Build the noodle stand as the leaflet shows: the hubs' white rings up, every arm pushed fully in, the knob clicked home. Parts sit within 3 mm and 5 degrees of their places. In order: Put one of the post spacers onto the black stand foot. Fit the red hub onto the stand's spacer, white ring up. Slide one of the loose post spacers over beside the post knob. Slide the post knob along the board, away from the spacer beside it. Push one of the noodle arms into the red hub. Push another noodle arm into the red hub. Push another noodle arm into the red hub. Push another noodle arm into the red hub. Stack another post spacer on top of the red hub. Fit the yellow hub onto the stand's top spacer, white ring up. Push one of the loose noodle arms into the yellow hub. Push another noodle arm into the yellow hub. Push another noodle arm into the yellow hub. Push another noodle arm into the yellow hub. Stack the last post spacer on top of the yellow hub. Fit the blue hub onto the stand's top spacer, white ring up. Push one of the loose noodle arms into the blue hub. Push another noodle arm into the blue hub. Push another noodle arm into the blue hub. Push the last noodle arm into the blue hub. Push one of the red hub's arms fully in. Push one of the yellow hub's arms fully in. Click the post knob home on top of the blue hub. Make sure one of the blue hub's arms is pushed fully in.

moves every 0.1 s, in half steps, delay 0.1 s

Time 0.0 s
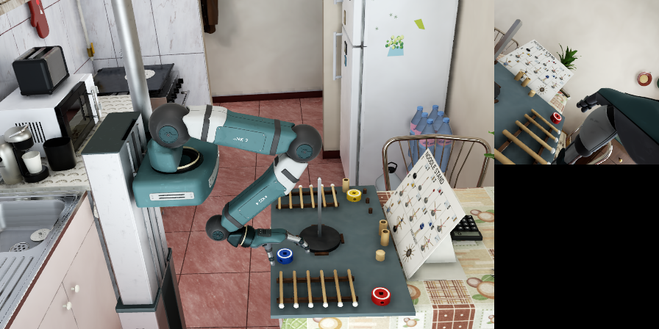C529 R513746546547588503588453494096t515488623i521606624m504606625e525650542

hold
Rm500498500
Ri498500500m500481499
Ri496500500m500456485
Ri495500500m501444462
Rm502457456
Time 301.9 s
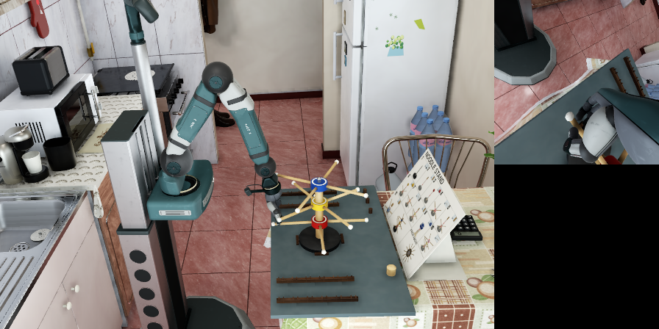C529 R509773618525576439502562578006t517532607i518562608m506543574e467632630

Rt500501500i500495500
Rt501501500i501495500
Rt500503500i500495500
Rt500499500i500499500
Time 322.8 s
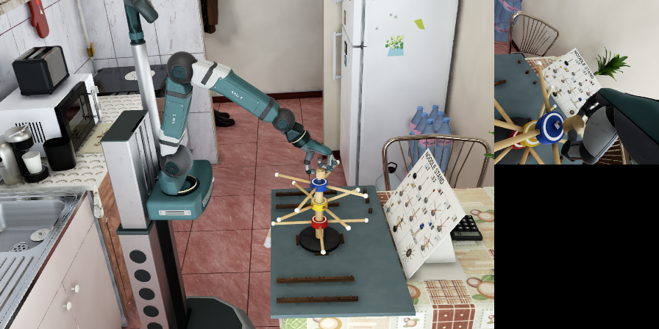C529 R545719615502599483600499507015t518526607i517566608m506545563e441622629

R501502512t500502499i501496498
Rt500501499m500499502
R501500503m500499503
hold
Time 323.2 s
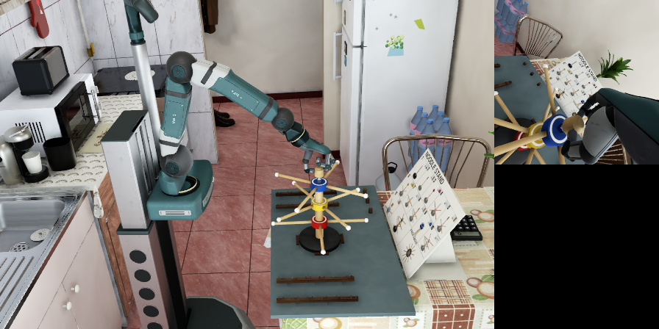C529 R545719617502598483600500510015t518526607i517566608m506545563e440622630

Rm500500502
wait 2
R500508500502500501500
R498516499502502501500
R498520499502502501500
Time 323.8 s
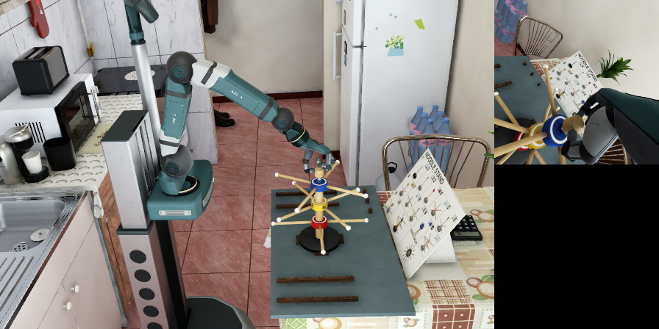C529 R545720618502599483600500509015t518526607i518566608m506545566e441622630

R498518499
R500516500
R500514500
hold
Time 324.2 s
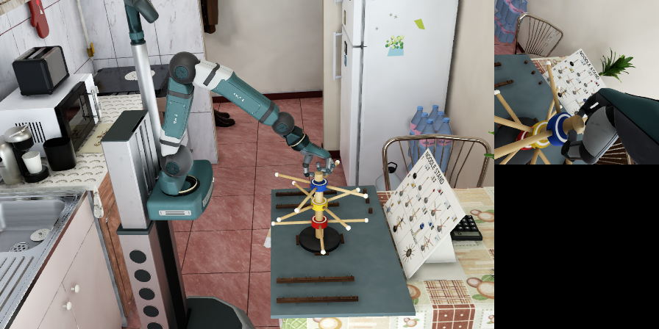C529 R545724618501599484600500508015t518526607i518566608m506545566e443623629

R500502500
hold
hold
hold
Rt500504498i501494497m500499501
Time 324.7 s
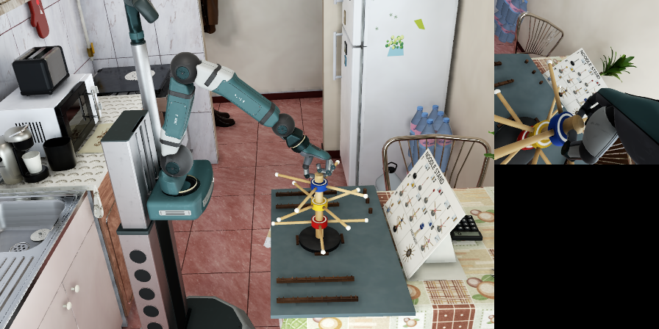C529 R545725618501599484600500508015t518526607i518566608m506545566e444623629

Rt500508497i501490496
Rt500510496i502488494m500500499
R500502500i502488495m500501497
R500506500t501511496m500500497
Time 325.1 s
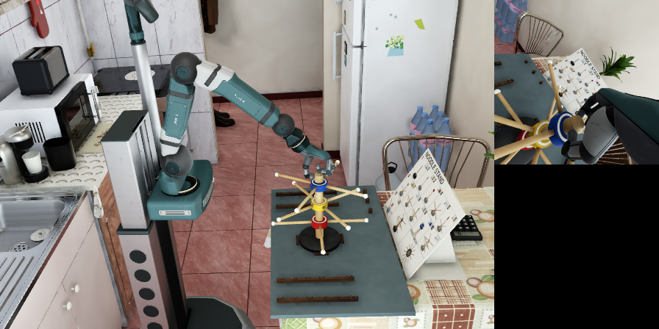C529 R545725618501599484600500508014t517526607i517566608m506544566e443623629

R498510499m500501498
R498516499t501512496i502487494
R499520497t501515494i503484492m500501499
R499524497t502517493i504482491
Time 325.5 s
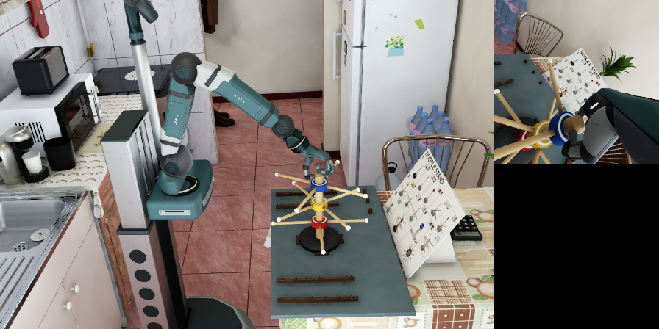C529 R545726618502599484600500508014t517526606i517566607m506545564e444623629

R499528497t502519493i504480490
R498530499501500503500t502521491i504478489
R500532500t502523490i502476487
hold
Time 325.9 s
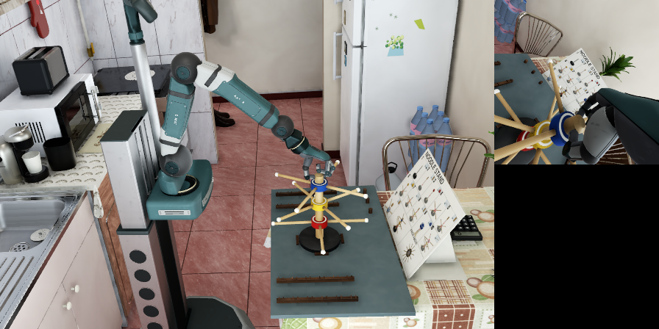C529 R545726618502599484600499508014t516526605i517567607m506545563e445623629

R500530496
R499522497
R499514497
R499504497
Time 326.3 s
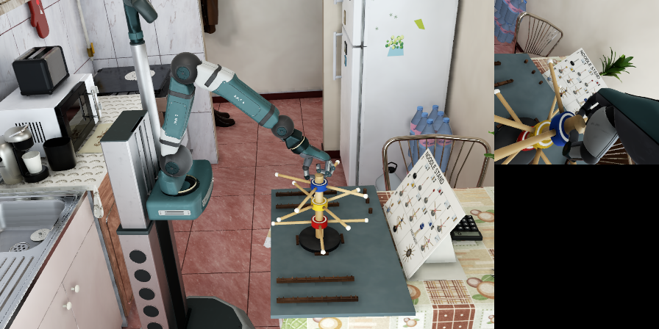C529 R545726618502599484600499508014t516526605i517566607m506545563e444623629

R498498499
R498494499
R498492499
R498492499t503524488i505477485
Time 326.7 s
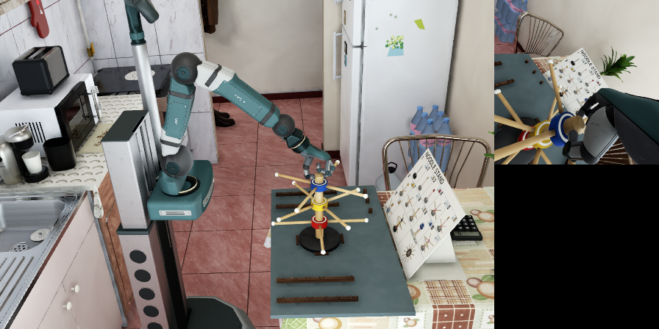C529 R545725618501599484600501508014t516526607i517566609m506545563e444623629

R498492499
hold
R498492499
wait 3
R500496500
R500498500t502518491i503481489
Rt501507497i501493497
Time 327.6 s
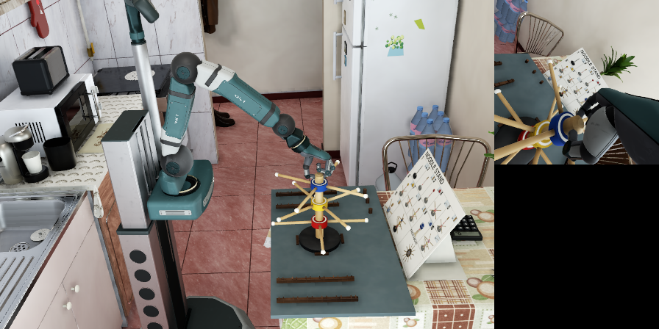C529 R545725618500599484600501508014t517527607i518566609m506545563e444623629

Rt500499500i500501500
Rt500497500i500503500
R500500500t499494501i500505500
Rt498490500i499513498m500499505
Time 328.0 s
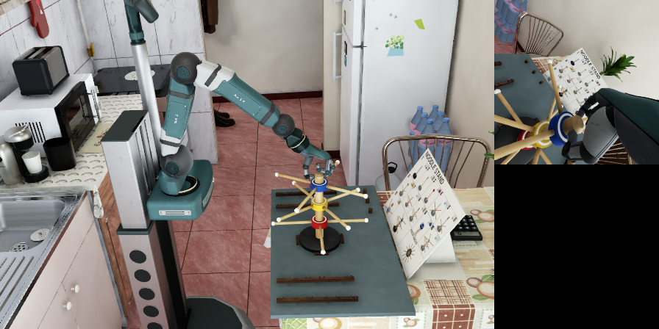C529 R545725618501599484600500508017t517525608i517568609m506545563e444623629

Rt498491500m500500506
Rt500495499i499506499m500500506
Rt501499499m500500506
Rm500499505
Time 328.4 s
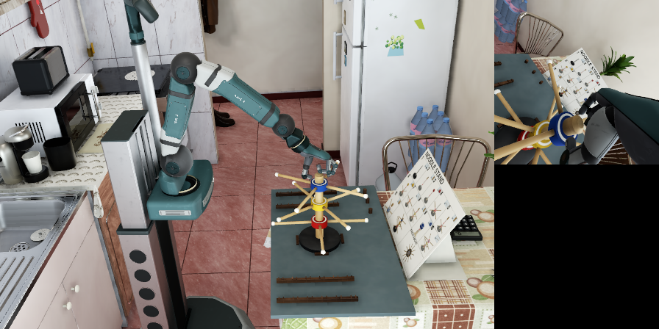C529 R545725618501599484600500508031t515515607i516579608m506545569e444623629

Rm500499504
hold
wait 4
R500496500
R499478502
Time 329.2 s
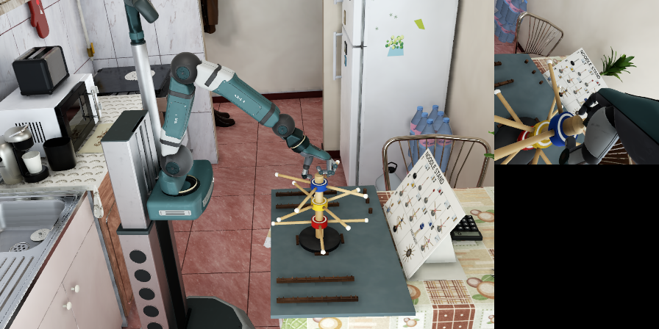C529 R545725618501599484600500508030t516516607i516578608m506544574e444623629

R501458507501500503500
R511458517510508512500
R526474532520520522500t500505500i500494500
R541500543527532534500t501512499i501488500
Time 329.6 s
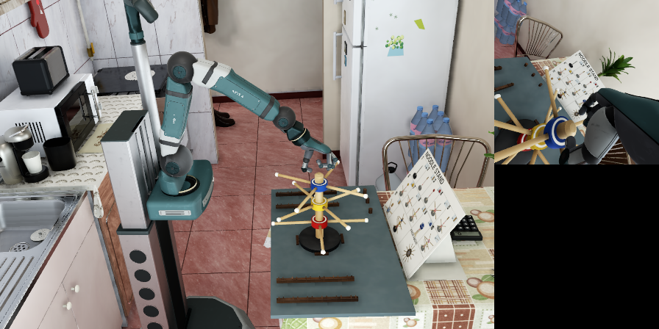C529 R545719619499599485600502508030t516516607i516578608m506544574e442622630

R548518552530540542500
R550526555526546545500t501505498i501496498m500500499
R549528557521548547500t500498500i500497500m500500501
R545528552516546544500t500499500i501497499m500500501
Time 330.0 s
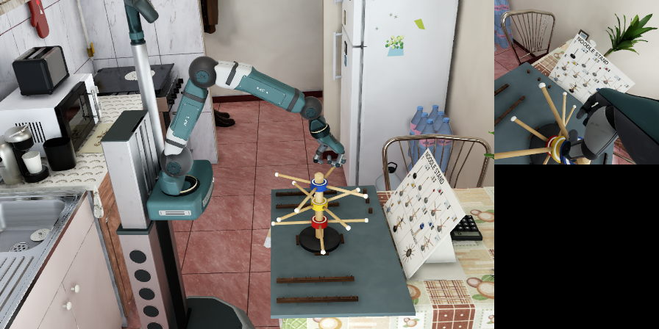C529 R554720630469594511593533483014t517527606i517567607m506544574e460629630

R539528547509542539500t500506498i502487496m500500498
R527528534504530527500t500503500i500499500m500500501
R515526519501518516500t500504500i500498500m500500499
R505516507501508507500t501499502i499506503m500500501
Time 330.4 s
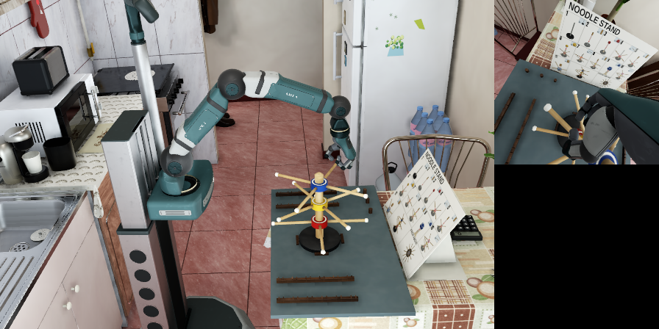C529 R561726641450582529572558461008t517529605i519559605m506544573e479641633

hold
hold
hold
R500500500500500500500
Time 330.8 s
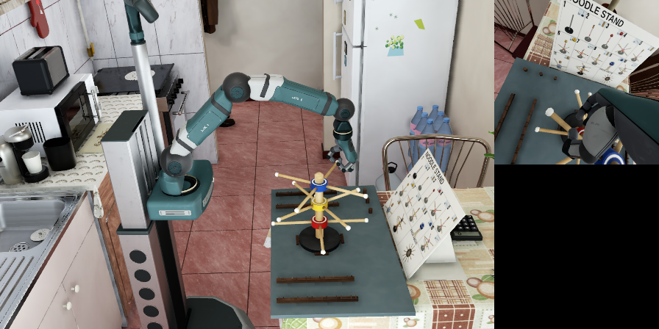C529 R562728642449580531568560459011t518528607i518565608m506544574e482643633

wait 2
R494510504
R487522507500498500500
R484526510
R485522508
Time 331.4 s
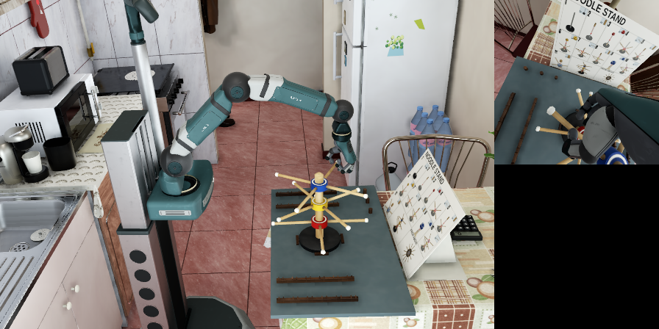C529 R560730643448580531568560459011t518528607i518565608m506544574e481643633

R491512504
hold
hold
Rt500505500i501495500
hold
